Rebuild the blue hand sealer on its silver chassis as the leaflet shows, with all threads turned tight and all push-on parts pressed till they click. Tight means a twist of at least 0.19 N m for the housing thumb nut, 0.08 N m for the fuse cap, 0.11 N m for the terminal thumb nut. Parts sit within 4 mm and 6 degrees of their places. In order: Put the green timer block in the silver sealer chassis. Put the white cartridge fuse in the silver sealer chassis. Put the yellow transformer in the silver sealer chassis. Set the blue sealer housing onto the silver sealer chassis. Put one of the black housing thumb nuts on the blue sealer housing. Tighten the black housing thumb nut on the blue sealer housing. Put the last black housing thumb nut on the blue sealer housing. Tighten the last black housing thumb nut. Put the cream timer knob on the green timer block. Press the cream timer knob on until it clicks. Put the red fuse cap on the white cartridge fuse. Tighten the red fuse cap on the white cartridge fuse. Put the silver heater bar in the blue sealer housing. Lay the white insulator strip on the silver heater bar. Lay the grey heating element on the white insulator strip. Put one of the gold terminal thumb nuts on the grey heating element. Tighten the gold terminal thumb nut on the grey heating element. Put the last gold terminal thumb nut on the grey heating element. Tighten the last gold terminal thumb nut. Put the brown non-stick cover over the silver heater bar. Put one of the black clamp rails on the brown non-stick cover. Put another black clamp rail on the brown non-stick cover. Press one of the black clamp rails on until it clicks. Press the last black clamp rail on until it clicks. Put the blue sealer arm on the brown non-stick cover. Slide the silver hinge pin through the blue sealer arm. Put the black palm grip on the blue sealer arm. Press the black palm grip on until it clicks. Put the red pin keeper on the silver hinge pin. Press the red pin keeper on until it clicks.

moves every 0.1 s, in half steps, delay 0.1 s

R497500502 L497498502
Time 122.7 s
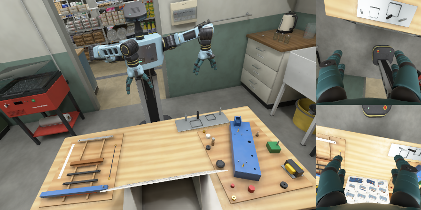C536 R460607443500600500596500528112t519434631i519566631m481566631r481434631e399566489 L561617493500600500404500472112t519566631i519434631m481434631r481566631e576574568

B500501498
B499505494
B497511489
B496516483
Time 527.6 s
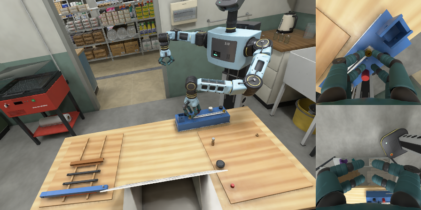C536 R500632563500600500599500510013t519485609i519514609m481515609r481485609e526592633 L532666444500600500429500570013t519514631i519485631m481487631r481513631e608619436

L508498474500662500500t500491496i500514494m500511495r500489495
L504498472500664500500t500491496r500493497
L498498474500664500500
L492498476500658500500e488484501
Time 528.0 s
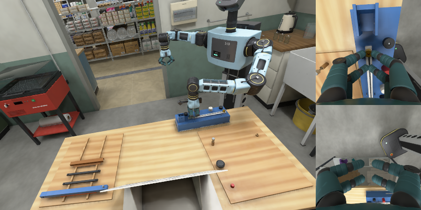C536 R500632563500600500599500510013t519485609i519514609m481515609r481485609e526592633 L533667440500600500505500600010t519513630i519487630m481494628r481506628e610616433

L492498483500616500500
L496498491500568500500
hold
hold
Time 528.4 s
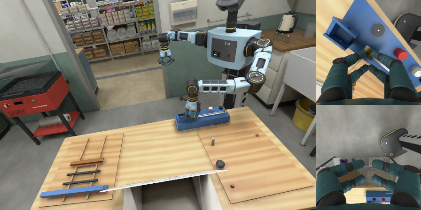C536 R500632563500600500599500510013t519485609i519514609m481515609r481485609e526592633 L532666437500600500568499574010t519513630i519487630m481494628r481506628e609614433

hold
hold
L503498500501494502500t500493497i500510496m500505498r500495498
L504498502501482502500t500498499i500503499m500502499r500498499
L509498508501442502500t500501500i500499500m500499500r500501500
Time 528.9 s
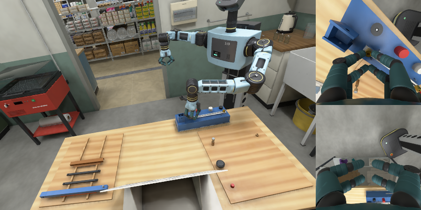C536 R500632563500600500599500510013t519485609i519514609m481515609r481485609e526592633 L532666437500600500570499571010t519513630i519487630m481494628r481506628e608614433

L511498514500398500500t500503500i500497500m500497500r500503500
L511498522500364500500t500503500i500496500m500497500r500504500
L508498524500348500500r500503500
L504500525500342500500i500499500m500496501r500503501
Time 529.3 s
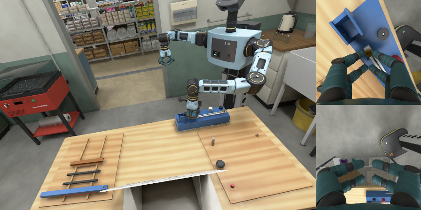C536 R500632563500600500599500510013t519485609i519514609m481515609r481485609e526592633 L533666439500600501535500594016t518516631i519484630m481492628r481509628e610615433

L499500526500340500500t500501500i500499500m500494502r500505502e492526516
L495500524500340500500m500493502r500506502
L490500520500346500500m500494502r500506502
L492498513500386500500
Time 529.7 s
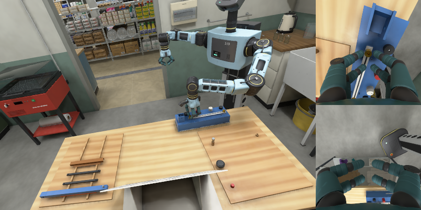C536 R500632563500600500599500510013t519485609i519514609m481515609r481485609e526592633 L533666443499600500453499588019t518518631i519483630m481486629r481514629e609618435

Lt500501500i500499500m500497501r500503501
Li500499501
hold
L503500500500498500500
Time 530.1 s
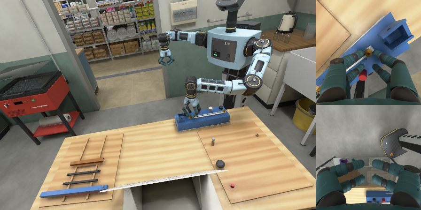C536 R500632563500600500599500510013t519485609i519514609m481515609r481485609e526592633 L531666444499600500417500555021t518519631i519482631m481482631r481518631e608620436

hold
hold
L503498500t500496500i500506499m500504500r500496500
L504498499500510500500
L509498496500550500500t500496500i500505500m500505500r500496500
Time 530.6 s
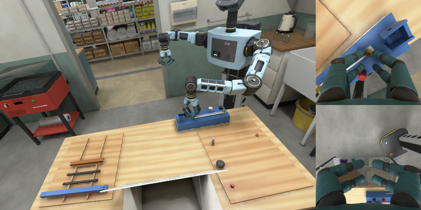C536 R500632563500600500599500510013t519485609i519514609m481515609r481485609e526592633 L531666445500600500416500555017t518517631i519484631m481483631r481517631e607620436

L513498488500598500500t500499500i500502500m500502500
L514498482500636500500t500497499i500507498m500506498r500494498
L512500476500656500500t500493497i500513494m500512495r500488495
L508500474500662500500t500491496i500516493m500514494r500487494
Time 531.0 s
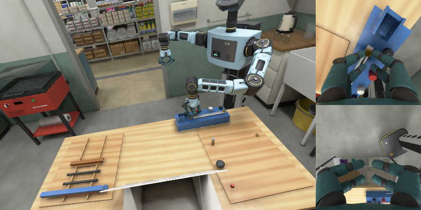C536 R500632563500600500599500510013t519485609i519514609m481515609r481485609e526592633 L533666443500600500452500588012t518514630i519486631m481489630r481512630e609618435

L504498475500664500500m500510495
L496498475501666502500t500491497i500516494m500508497r500492497e498484497
L493498478501658502500
L494498485501616502500
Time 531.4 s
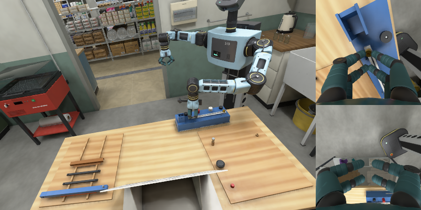C536 R500632563500600500599500510013t519485609i519514609m481515609r481485609e526592633 L533666439500600500537500593010t518513630i519487631m481494628r481506628e610615433

L497498492500568500500
hold
hold
hold
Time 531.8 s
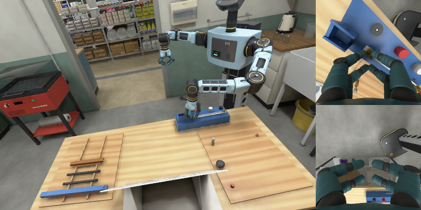C536 R500632563500600500599500510013t519485609i519514609m481515609r481485609e526592633 L532666437500600501570500571010t518513630i519487631m481494628r481506628e609613433

hold
L504498502500494500500t500493497i500512495m500505497r500495497
L505498504500482500500t500498499i500504498m500502499r500498499
L509498508500442500500t500501500i500499500m500499500r500501500
L511500514500398500500t500503500i500497500m500497500r500503500
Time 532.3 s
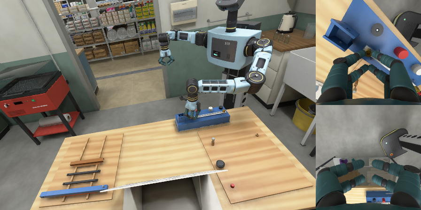C536 R500632563500600500599500510013t519485609i519514609m481515609r481485609e526592633 L532666437500600500567500574011t518514630i519486631m481494628r481507628e609614433

L510500520500364500500t500504500i500497500m500496500r500504500
L508500524498348501500
L504500525498342501500t500501500
L499498526500340500500i500498500m500496501r500504501e494524515
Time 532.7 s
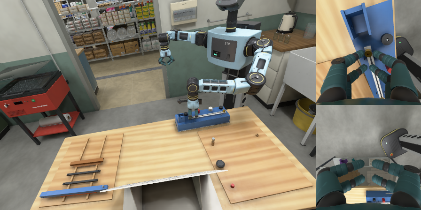C536 R500632563500600500599500510013t519485609i519514609m481515609r481485609e526592633 L533666440500600500504500600018t518518630i519483631m481490628r481510628e610615433

L494498522500340500500m500494502r500505502e487526520
L490500520500346500500t500501501m500494502r500506502
L492500513500386500500m500495502r500505502
Lm500496501
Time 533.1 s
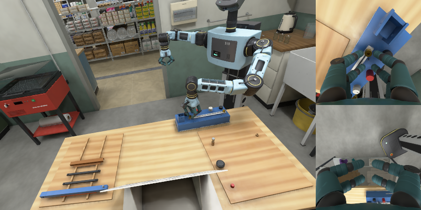C536 R500632563500600500599500510013t519485609i519514609m481515609r481485609e526592633 L532666444500600500428500570020t518518631i519482631m481485630r481515630e608619436

Lr500502501
hold
Lr500501500
hold
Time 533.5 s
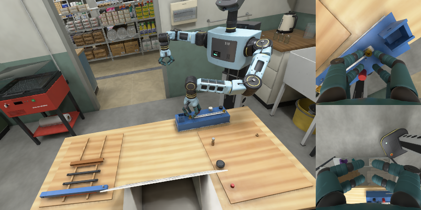C536 R500632563500600500599500510013t519485609i519514609m481515609r481485609e526592633 L531666445500600500416500555021t518519631i519482631m481482631r481518631e607620437

Lt500495500i500506500m500505500r500495500
L503498500r500495500
L504498499500508500500t500495500m500505500
L508498494500550500500t500497499i500505498m500504499r500496499
L513498488500598500500t500493497i500511495m500509496r500491496
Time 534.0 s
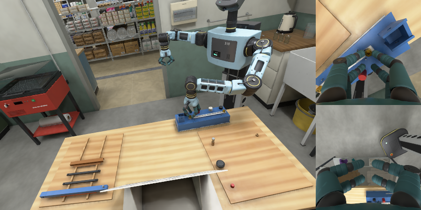C536 R500632563500600500599500510013t519485609i519514609m481515609r481485609e526592633 L531666445500600500417500556013t518514631i519486632m481486631r481514631e607620437

L516498481500636500500t500491496i500515493m500513494r500487494
L513498478501656502500i500513495m500510496r500490496
L508498474501662502500i500514494m500506497r500494497
L502498473501664502500
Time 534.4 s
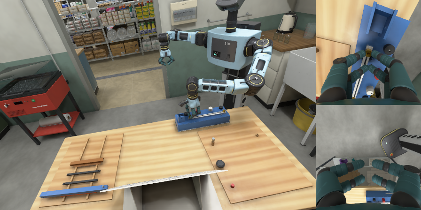C536 R500632563500600500599500510013t519485609i519514609m481515609r481485609e526592633 L533667442500600500472500596010t518513630i519487631m481494628r481506628e609618434

L496498475501664502500
L493498478500658500500
L492498483500616500500
L496496491498570501500t500491496i500515493m500506497r500494497
